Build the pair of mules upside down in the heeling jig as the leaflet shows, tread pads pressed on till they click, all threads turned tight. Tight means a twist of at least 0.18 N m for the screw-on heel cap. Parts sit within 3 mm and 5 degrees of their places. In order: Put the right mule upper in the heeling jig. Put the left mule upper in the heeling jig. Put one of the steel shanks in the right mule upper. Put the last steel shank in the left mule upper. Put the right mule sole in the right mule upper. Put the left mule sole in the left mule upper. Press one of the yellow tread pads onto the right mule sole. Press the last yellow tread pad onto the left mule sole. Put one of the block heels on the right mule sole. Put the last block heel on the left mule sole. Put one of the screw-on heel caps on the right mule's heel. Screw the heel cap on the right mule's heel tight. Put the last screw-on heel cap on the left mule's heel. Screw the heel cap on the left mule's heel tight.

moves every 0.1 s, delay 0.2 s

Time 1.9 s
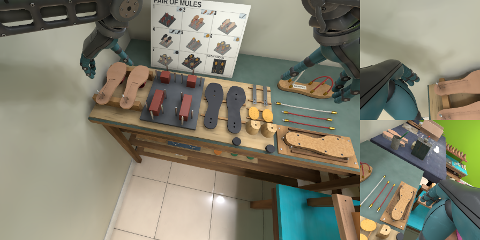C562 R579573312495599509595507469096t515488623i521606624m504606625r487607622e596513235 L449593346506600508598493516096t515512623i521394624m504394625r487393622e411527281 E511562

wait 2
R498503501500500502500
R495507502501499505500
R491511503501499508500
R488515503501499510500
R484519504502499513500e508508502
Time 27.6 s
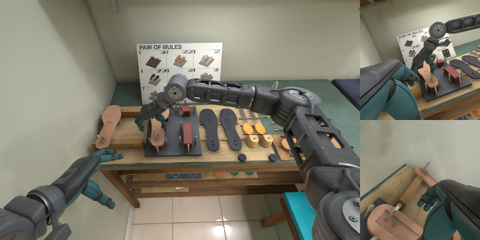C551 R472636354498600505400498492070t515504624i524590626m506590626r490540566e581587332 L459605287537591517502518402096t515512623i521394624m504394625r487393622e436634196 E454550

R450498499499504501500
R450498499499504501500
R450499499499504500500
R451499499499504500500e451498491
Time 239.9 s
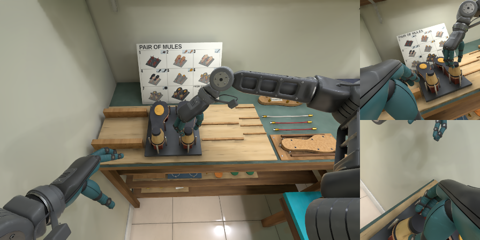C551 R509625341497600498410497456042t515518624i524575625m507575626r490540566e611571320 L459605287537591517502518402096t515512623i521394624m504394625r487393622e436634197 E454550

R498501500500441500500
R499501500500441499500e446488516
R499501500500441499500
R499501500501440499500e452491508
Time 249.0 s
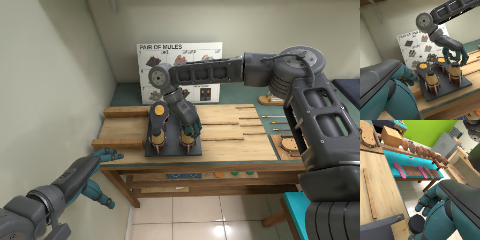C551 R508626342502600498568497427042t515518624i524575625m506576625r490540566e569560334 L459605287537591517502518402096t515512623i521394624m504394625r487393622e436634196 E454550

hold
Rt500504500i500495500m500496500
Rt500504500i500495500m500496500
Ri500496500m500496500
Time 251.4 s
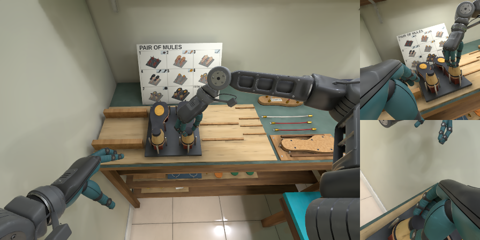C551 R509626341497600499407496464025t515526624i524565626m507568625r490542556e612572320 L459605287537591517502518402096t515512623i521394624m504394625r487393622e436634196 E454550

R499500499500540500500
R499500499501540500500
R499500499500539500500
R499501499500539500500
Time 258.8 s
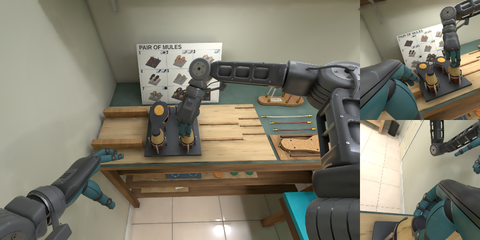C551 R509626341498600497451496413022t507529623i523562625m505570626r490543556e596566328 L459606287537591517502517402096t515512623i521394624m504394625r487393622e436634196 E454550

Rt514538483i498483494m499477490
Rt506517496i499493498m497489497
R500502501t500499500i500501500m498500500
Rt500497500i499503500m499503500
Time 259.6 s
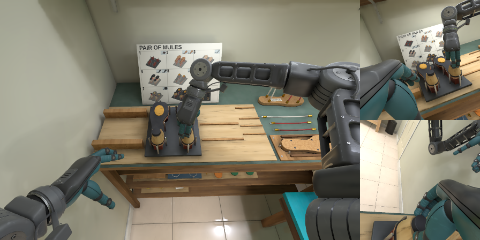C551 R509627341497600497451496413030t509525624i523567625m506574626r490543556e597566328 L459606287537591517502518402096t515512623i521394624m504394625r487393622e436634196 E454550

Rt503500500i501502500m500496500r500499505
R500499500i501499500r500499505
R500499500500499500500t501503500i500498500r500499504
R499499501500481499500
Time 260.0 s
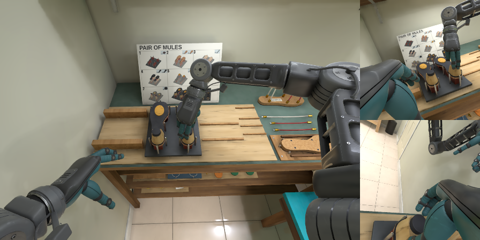C551 R509627342497600497451496413046t514516624i524577625m506576626r490541563e597566328 L459605287537591517502518402096t515512623i521394624m504394625r487393622e436634196 E454550

R499499501501459499500e458488514
R497499501501445499500
R498499501500442499500
R499501500500441498500e453493507
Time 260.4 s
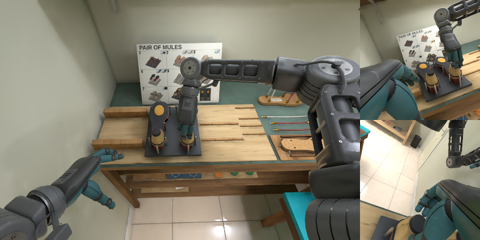C551 R508626342499600498486498401042t515518624i524575625m506575625r490541566e590564331 L459605287537591517502518402096t515512623i521394624m504394625r487393622e436634196 E454550

R499501500500443499500e461489503
R499500500500461499500
R500500500500483499500
hold
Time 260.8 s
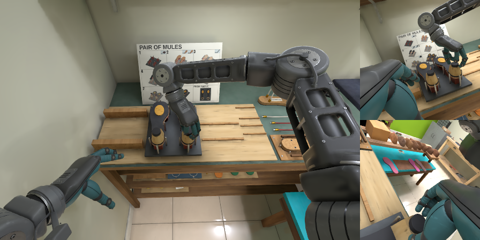C551 R508626342501600498556498417042t515518624i524575625m506575625r490541566e571560334 L459605287537591517502517402096t515512623i521394624m504394625r487393622e436634196 E454550

hold
Rt500503500i500497500m500496500
Rt500511500i500488500m500488500
Rt500511500m500488500
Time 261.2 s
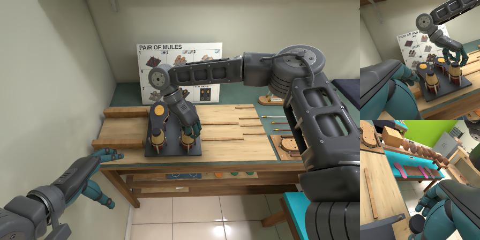C551 R508626342502600498568498427042t515518624i524575625m506575625r490541566e569559334 L459605287537591517502518402096t515512623i521394624m504394625r487393622e436634196 E454550

Rt500511500i500489500m500489500
Rt501503499i500498499m500497498
Rt502521493i498491496m500489494r500500498
Rt504537484i497483493m499481490r500500497
Rt506544479i497479492m499477489
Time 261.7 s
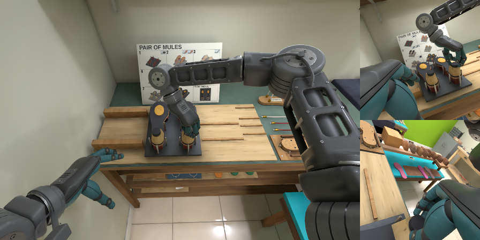C551 R508626342502600498568497426027t515525625i524566626m506568626r490541566e569559334 L459605287537591517502518402096t515512623i521394624m504394625r487393622e436634196 E454550

Ri497479492r500500497
Rt506543479r500500497
R499501499
Rr500500497
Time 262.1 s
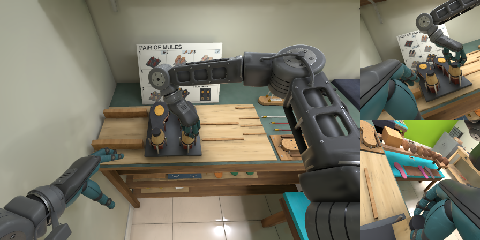C551 R508626342502600499568498427025t514526624i524564625m505568626r490541562e569559334 L459605287537591517502518402096t515512623i521394624m504394625r487393622e436634196 E454550

hold
R501500499500509500500
R501500499500520500500m501479490r500501498
R502500499499527500500
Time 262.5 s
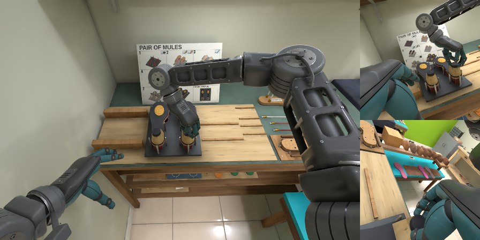C551 R508626342502600499567498426024t513526624i524564625m505567625r490541559e569559334 L459605287537591517502518402096t515512623i521394624m504394625r487393622e436634196 E454550

R501500499499528500500
R500500499499519500500t511542480m498477490r500501499
R499500499500508500500
Rt516542480i497484494m496476489r500501499
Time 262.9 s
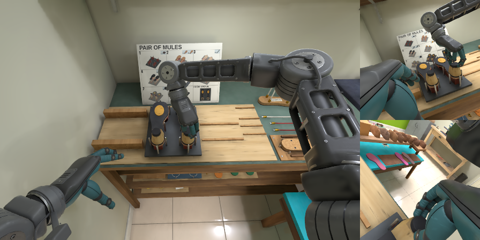C551 R509626342502600497536497407023t507527623i524562624m509568625r490542557e574561334 L459605287537591517502518402096t515512623i521394624m504394625r487393622e436634196 E454550

R499500499500501501500
Rt518542480
hold
R499500498500506500500t518542479i497483493m503478490e504497499
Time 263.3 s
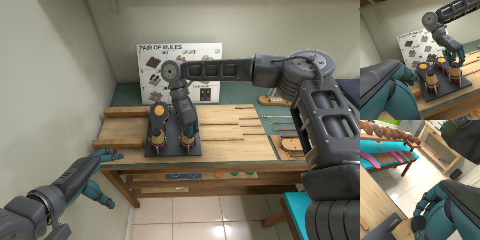C551 R509626342501600497533497406022t507527623i524562624m502567625r490543556e576562334 L459605287537591517502518402096t515512623i521394624m504394625r487393622e436634196 E454550

R500500498500512500500
R500500499500511501500t511542479i496480492m503481491
hold
hold
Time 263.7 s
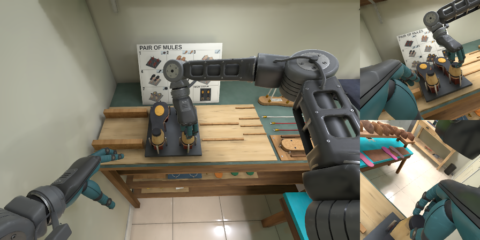C551 R509627342500600497523497403023t515527624i525564625m504566625r490543556e577562333 L459605287537591517502518402096t515512623i521394624m504394625r487393622e436634196 E454550

R501500499500507500500
R501499499500513499500
R501499499500510499500
R501500500500504500500i495479491m502479490
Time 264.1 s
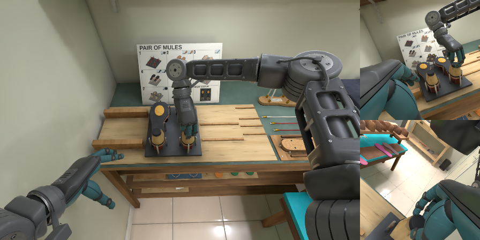C551 R508627342500600497518497402023t515527624i525564625m504566625r490543556e579562333 L459605287537591517502518402096t515512623i521394624m504394625r487393622e436634196 E454550

hold
hold
hold
R500500500
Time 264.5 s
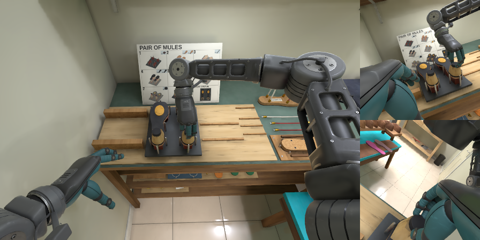C551 R509627342500600497509497400023t514527624i525564625m506567625r490543556e581563333 L459605287537591517502518402096t515512623i521394624m504394625r487393622e436634196 E454550

R500500500500505500500
R500500500500511500500
R501500500500512500500
hold
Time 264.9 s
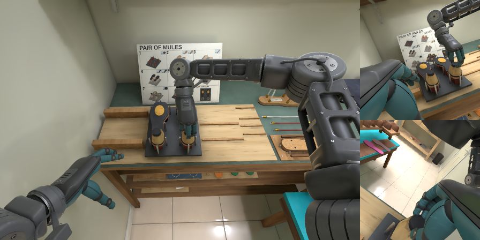C551 R509627342500600497505497400023t514527624i525564625m507567625r490543556e582563333 L459605287537591517502518402096t515512623i521394624m504394625r487393622e436634196 E454550

hold
Rt514541479m497477489
hold
R500500500500505500500
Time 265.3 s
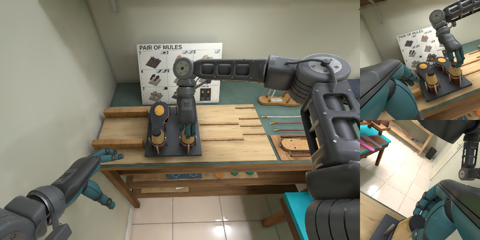C551 R509627342500600497497497400023t512527624i525564625m508567625r490543556e584563332 L459605287537591517502518402096t515512623i521394624m504394625r487393622e436634196 E454550

R500500499500511500500m502479490
R500499500500512501500e511500497
hold
R500500500500503500500
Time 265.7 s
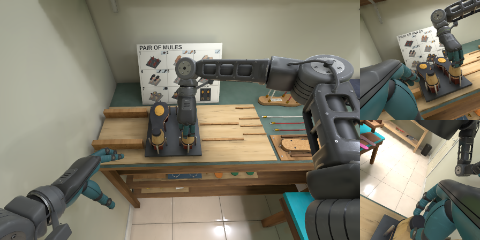C551 R509627342499600497488497401023t515528624i524564625m504567625r490543556e586564332 L459605287537591517502518402096t515512623i521394624m504394625r487393622e436634196 E454550

hold
hold
R500500500500508500500
R500500500500513500500
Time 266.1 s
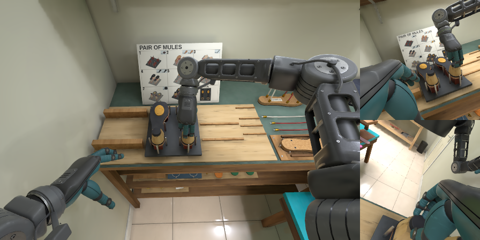C551 R509626342499600497485496401023t515527624i524564625m505567625r490543556e587563331 L459605287537591517502518402096t515512623i521394624m504394625r487393622e436634196 E454550

R501500500501511501500
R500500500
R500500500500502500500
hold
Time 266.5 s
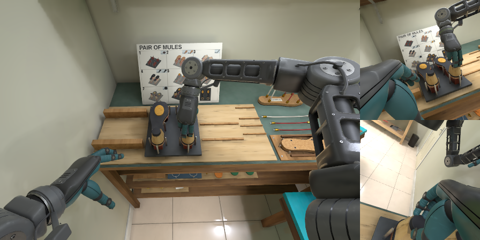C551 R509626342498600497473497404023t514527624i524564625m505567625r490543556e591564331 L459605287537591517502518402096t515512623i521394624m504394625r487393622e436634196 E454550

R500500500500502500500
R500500500500508500500
R500500500500513500500
R500500500500510500500
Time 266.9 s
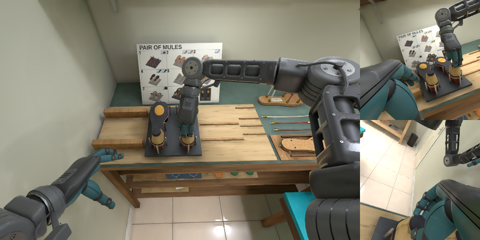C551 R509626342498600497473496404023t514527624i524564625m505567625r490543556e591564330 L459605287537591517502518402096t515512623i521394624m504394625r487393622e436634196 E454550

Rt508540480m500477489
R499500501500502500500
hold
R500500501500502500500
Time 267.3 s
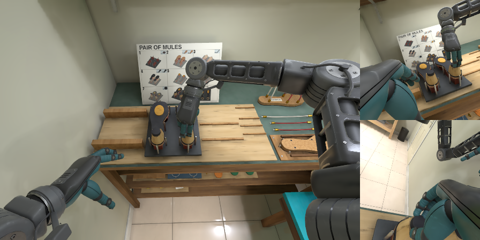C551 R509626342498600497462496408022t516528624i524563624m506568625r490543556e594565329 L459605287537591517502518402096t515512623i521394624m504394625r487393622e436634196 E454550

R500500501500508501500
R500500501500513501500
R500500501499511501500
hold
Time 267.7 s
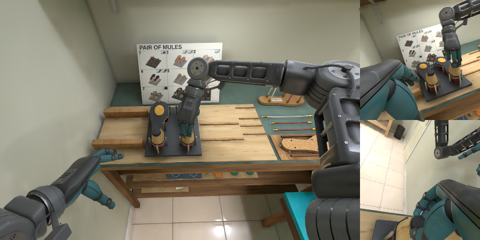C551 R509626342498600497456496410023t515528623i524563624m506569626r490543556e595566329 L459605287537591517502518402096t515512623i521394624m504394625r487393622e436634196 E454550

R498500501500502500500m499475488
hold
hold
Rt509531488i497485494m497480491
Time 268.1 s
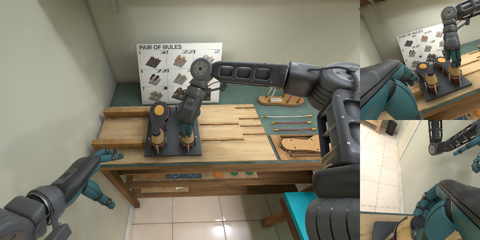C551 R509626341497600497451496413023t513528623i524563624m508569626r490543556e597566328 L459605287537591517502518402096t515512623i521394624m504394625r487393622e436634196 E454550

R500501500t503511497i499495498m498493498
Rt500499500i500501500m499501500
Rt500497500i500504500m500503500
R500500501500500500500t500495500i499505501m501505500
R500499501t501483500i501518501m500516499r500498504
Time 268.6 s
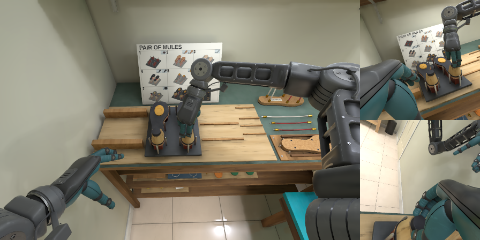C551 R509626341497600497450496413026t513526624i525564624m508570626r490543556e598566328 L459605287537591517502518402096t515512623i521394624m504394625r487393622e436634196 E454550

R500494500t502473500i501534500m499525499r500497506
R500489500500501500500t502468499i499537498m498531499r500497507
R502483502501504501500t501477499i498523499r500499506e507494496
R504477505503509501500m499511500e514497493
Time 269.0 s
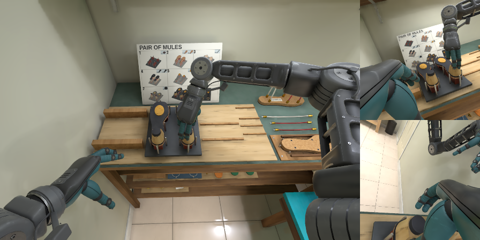C551 R509625342497600497450496413070t514505624i526591626m508591625r490540560e598566328 L459605287537591517502518402096t515512623i521394624m504394625r487393622e436634196 E454550

R508475509506516502500r500501503e524504488
R511478513508522503500
R511480515509525505500
R511482516509527505500
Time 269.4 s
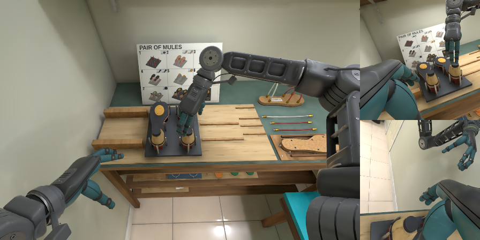C551 R511616345495600504436500423096t515488623i524606624m507607625r490540566e604566325 L459605287537591517502518402096t515512623i521394624m504394625r487393622e436634196 E454550

R511483516509527505500
R512485516509527504500
R511485516509526504500
R510486516509525505500
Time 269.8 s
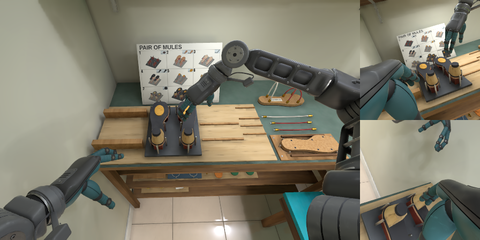C551 R516609351493598518414503449096t515488623i524605624m507607625r490540566e616572317 L459605287537591517502518402096t515512623i521394624m504394625r487393622e436634196 E454550

R509489513508522504500
R508492510507518503500
R505493508505514502500
R504495506503509502500
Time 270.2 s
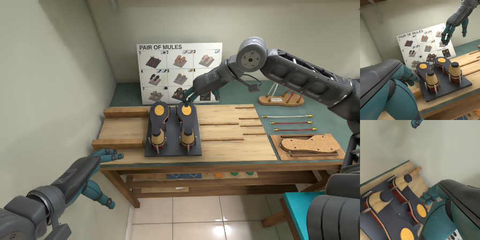C551 R520603358496595532401501483096t515488623i524605624m507607625r490540566e623577310 L459605287537591517502518402096t515512623i521394624m504394625r487393622e436634196 E454550

R502497503502505501500e501505498
hold
hold
hold
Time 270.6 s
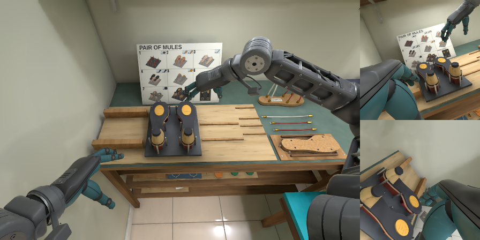C551 R522601361499593537400499498096t515488623i524605624m507607625r490540566e625579308 L459605287537591517502518402096t515512623i521394624m504394625r487393622e436634196 E454550

hold
hold
hold
hold
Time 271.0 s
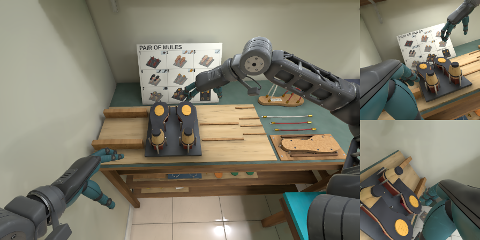C551 R522601361499593537400499499096t515488623i524605624m507607625r490540566e624580309 L459605287537591517502518402096t515512623i521394624m504394625r487393622e436634196 E454550

hold
hold
hold
hold
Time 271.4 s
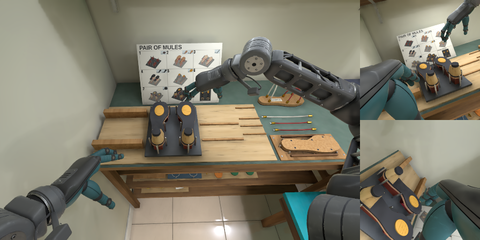C551 R522601361499593537400499499096t515488623i524605624m507607625r490540566e624580309 L459605287537591517502518402096t515512623i521394624m504394625r487393622e436634196 E454550

done
